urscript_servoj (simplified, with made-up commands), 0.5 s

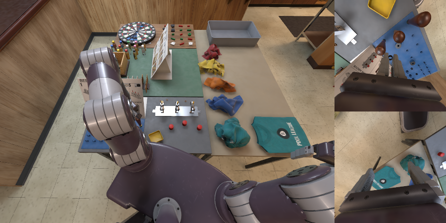R joints 43 24 -4 118 0 41 -43, 322 -433 360, 0 0 -100, 0 100 0, 94. L joints 45 11 63 95 -4 10 27, 257 387 167, 0 2 -100, -92 38 1, 13. Torso joints 915. Base. Head 25 60. Camera 1 28 918, 45 21 -87, 42 -91 0
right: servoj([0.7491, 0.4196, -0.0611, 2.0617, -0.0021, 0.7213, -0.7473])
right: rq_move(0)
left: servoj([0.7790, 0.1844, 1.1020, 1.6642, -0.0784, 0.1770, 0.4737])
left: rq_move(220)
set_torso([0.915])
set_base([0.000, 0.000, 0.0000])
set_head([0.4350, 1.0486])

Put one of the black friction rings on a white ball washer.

right: servoj([0.7496, 0.4204, -0.0614, 2.0605, -0.0005, 0.7231, -0.7492])
left: servoj([0.2981, 0.2796, 1.0154, 1.5569, -0.0127, 0.2808, 0.4176])
left: rq_move(231)
set_base([0.000, 0.000, -0.0001])
